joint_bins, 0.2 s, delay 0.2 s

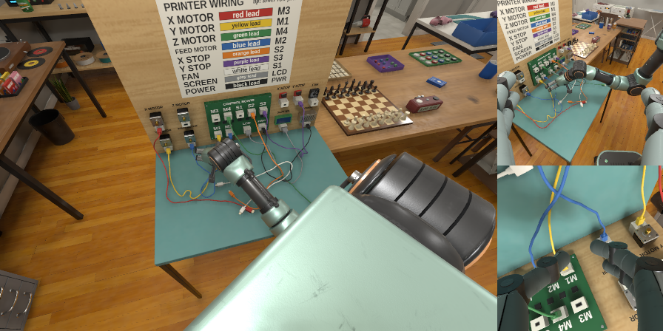R joints 4 6 108 -5 -70 -43, 581 -304 141, 66 -17 -73, 58 73 35, 27, tips 0 -19 145, 12 18 147, -12 32 147. L joints -15 146 117 45 66 147, 430 128 554, 0 -96 -29, -100 0 0, 126, tips 0 75 145, 12 -74 147, -12 -74 147. Torso joints 791. Base. Camera 109 -51 746, 45 -42 -78, -68 -73 0

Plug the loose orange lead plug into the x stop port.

93 125 142 119 147 123 7 128 142 122 128 118 124 128 125 125 128 128 128 128 128 128 255 128 128 128 128 128 128 128 128 128 128 128 128 128
